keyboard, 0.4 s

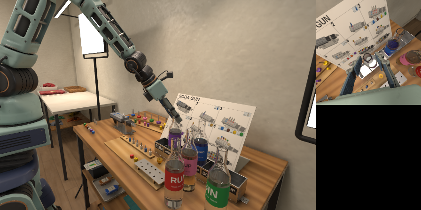R 76 211 653, 57 80 18, 29 0 -96, 50. Base. Camera 422, 0 24 97, 100 -1 0

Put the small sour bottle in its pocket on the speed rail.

> d3 r11 w2
